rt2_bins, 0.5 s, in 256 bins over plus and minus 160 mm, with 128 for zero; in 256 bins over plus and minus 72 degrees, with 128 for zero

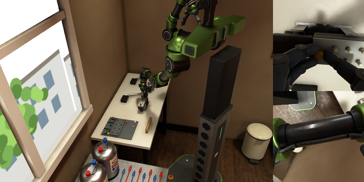R 276 -198 1626, 0 0 -100, 100 0 0, 126, tips 0 -75 146, 12 74 147, -12 74 147. L 580 24 953, 1 -2 -100, -47 88 -2, 6, tips 0 16 145, 12 -8 146, -12 -8 146. Base. Camera -663 1274 2261, 60 -56 -58, -71 -70 -5

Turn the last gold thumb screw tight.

0 128 128 128 128 128 128 0 128 128 128 128 128 128 128 128 128 127 127 128 128 128 55 255 128 126 127 128 130 128 128 130 128 128 128 128
